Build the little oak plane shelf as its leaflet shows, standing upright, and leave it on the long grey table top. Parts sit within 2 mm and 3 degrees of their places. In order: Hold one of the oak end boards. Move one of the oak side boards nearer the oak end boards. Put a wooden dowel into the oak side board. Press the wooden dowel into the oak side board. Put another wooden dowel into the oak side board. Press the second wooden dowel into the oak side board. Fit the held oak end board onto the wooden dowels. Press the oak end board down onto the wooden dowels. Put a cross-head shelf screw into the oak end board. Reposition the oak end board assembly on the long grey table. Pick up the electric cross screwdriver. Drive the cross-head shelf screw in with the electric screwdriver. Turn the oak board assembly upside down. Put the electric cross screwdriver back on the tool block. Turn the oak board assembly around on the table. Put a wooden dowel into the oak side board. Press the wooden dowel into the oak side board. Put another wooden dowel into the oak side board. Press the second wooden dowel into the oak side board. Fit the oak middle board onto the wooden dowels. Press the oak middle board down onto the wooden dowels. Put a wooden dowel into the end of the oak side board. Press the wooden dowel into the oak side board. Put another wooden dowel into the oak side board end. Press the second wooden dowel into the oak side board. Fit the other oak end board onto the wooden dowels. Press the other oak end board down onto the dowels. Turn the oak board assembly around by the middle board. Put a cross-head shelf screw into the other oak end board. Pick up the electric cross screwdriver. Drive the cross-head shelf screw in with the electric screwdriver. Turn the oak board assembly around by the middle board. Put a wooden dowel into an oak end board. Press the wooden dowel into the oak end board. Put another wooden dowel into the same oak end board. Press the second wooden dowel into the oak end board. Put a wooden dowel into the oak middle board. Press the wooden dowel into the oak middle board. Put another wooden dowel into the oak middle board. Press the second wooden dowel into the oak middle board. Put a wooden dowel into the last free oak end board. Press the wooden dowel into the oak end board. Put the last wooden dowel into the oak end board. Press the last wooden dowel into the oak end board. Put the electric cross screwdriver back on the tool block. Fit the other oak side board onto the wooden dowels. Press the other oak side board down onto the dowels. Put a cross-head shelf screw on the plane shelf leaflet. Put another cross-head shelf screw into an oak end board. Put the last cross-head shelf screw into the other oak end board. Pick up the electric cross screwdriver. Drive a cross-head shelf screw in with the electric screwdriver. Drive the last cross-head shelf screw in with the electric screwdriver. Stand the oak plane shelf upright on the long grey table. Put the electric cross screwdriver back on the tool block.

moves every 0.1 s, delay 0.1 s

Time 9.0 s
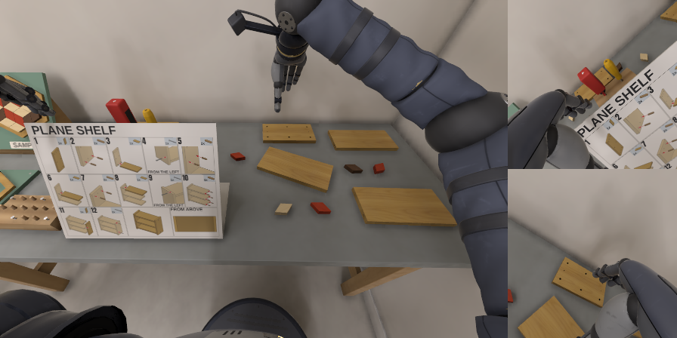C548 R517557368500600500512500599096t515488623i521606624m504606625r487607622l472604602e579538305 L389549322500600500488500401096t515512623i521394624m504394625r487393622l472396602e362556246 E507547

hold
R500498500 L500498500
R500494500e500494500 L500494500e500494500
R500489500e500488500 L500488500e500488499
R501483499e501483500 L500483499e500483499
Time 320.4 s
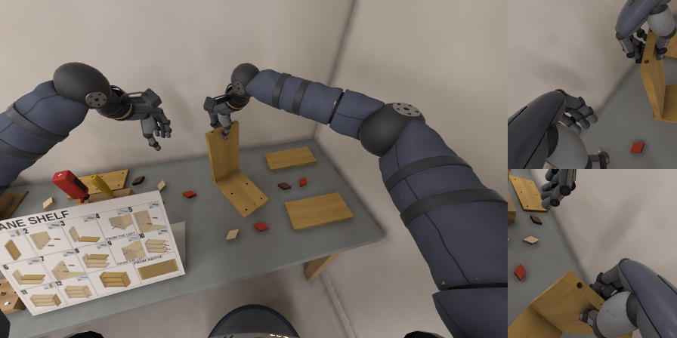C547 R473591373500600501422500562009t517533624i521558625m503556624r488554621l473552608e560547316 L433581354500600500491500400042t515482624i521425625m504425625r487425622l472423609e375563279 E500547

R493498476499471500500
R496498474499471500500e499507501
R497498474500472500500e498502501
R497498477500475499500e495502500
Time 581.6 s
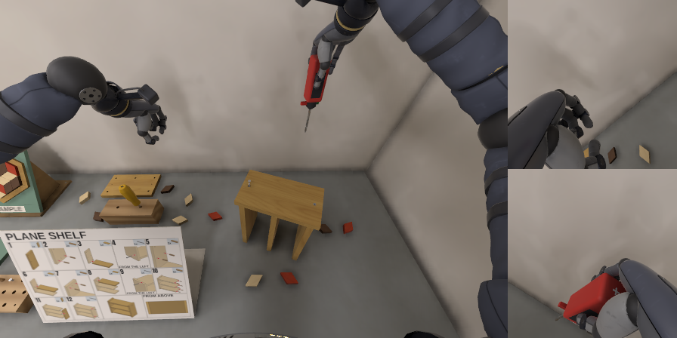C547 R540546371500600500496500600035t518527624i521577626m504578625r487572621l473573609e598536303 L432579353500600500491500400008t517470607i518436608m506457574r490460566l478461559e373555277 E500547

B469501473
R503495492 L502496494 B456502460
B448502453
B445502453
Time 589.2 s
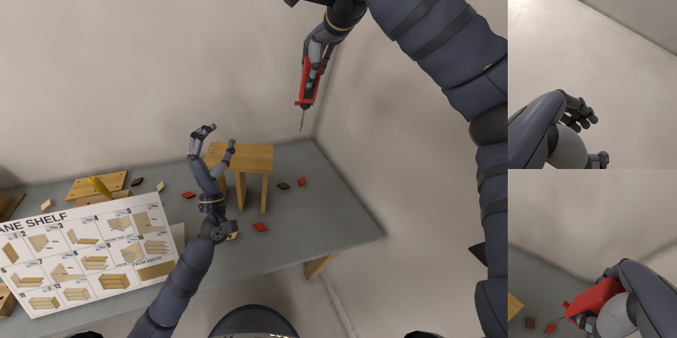C547 R533546370500600500492500600034t518526624i514576624m502574623r488572622l473573609e595536304 L479567336542461582576565492041t515482624i521425626m504425625r487424622l473422610e436634238 E500547

R451498492500491500500t498552469i506462486m503485495 L483520497492486491500e506500492
R453498492501491500500 L485521495491486491500e504500493
R453499491501491501500 L488523494490487491500e502500495
R453499491500491501500i502465487r500489497 L490526493490488491500e502500497
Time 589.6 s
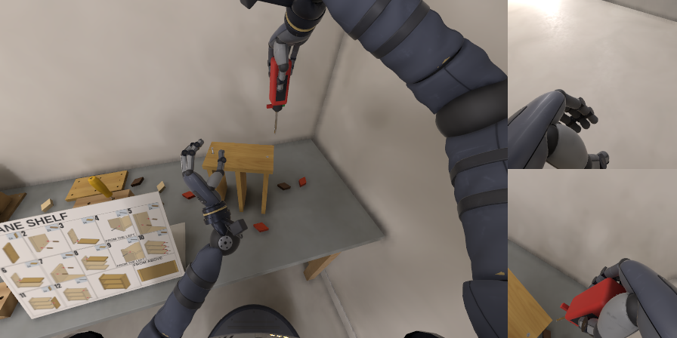C547 R512546367500600501478499598035t511524624i519574625m504575624r488575622l473573609e584534309 L471576335518468593585553502041t515482624i521425626m504425625r487424622l473422610e439635234 E500547

R452498492500491500500t507554469i501468488m501485495 L496532494490491489500e500500501
R452498493500491500500 L504539496489495487500e499500506
R452499492500491501500t512554470r500488497 L512543498490499486500e505500503
R453499492500491501500t516553471i495473490m498482495 L519545499491503485500e514501495
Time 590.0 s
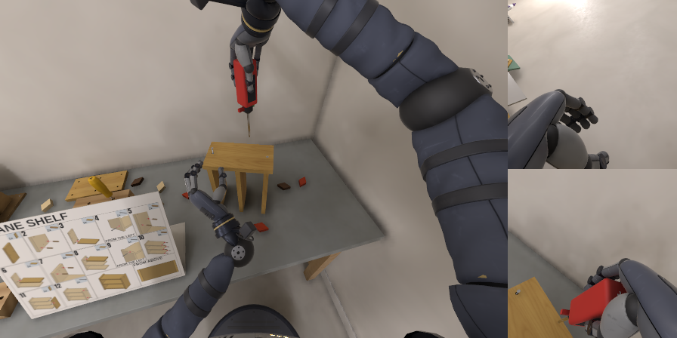C547 R491546363500600500465500594032t501526622i527569625m507577624r487574622l473573609e569532313 L471593333503482598593538504041t515482624i521425626m504425625r487424622l473422610e439635234 E500547

R453498491501491500500t521552471i493477491m497480494r501490497 L522545499491504484500e519500490
R454498491501491500500t522552470i493476490 L522545498491504484500e519500490
R463505493501493501500t522553470i494473489 L522545499492505484500
R477515496500496501500i495470488r502493499 L521546500492505485500e512499496
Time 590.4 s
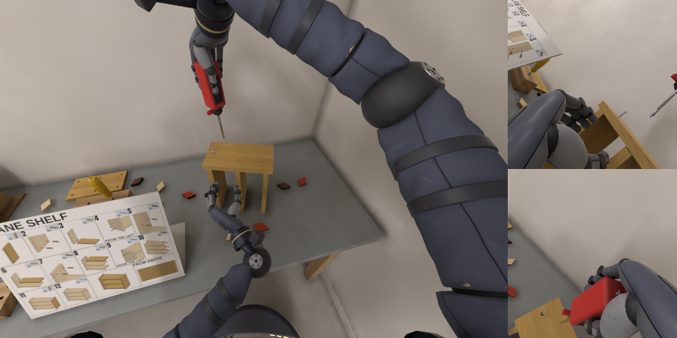C547 R470546360499600500452500588034t506526623i524572625m507577624r485571621l473573609e553531313 L480613333506494600599514495041t515482624i521425626m504425625r487424622l473422610e446635231 E500547

R491514499500498500500 L516543504494504489500e501500508
R499506500i498465486r503499500 L509537508497502495500e497501513
Ri498464486m499481494r502505501 L503523507e499500509
L500509502499500500500e500500503
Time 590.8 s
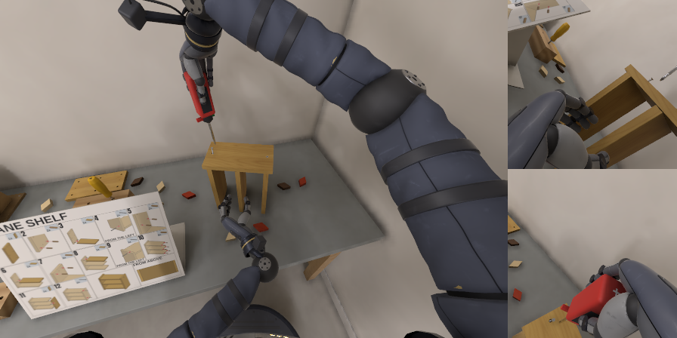C547 R466551359499600500450500587035t514526624i524575625m506577624r485568621l473573609e549533313 L486631335509499600600500491041t515482624i521425626m504425625r487424622l473422610e448635233 E500547

hold
hold
R501498500t508551469i502461485
hold
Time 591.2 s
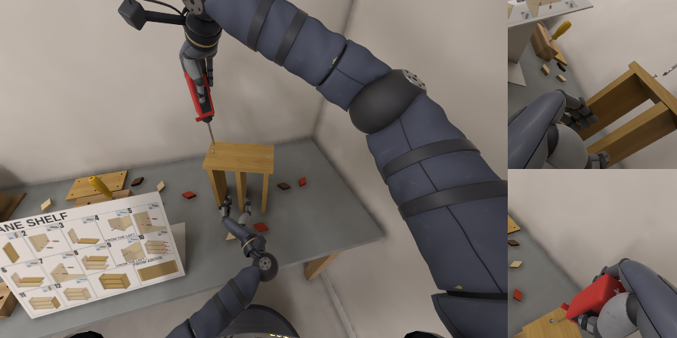C547 R466551359499600500450499587035t515527624i518577625m504577624r484568621l473572609e550533314 L486632335509500600600500491041t515482624i521425626m504425625r487424622l473422610e448635234 E500547

hold
R500498500
Ri499462486m499480494r503503500
hold
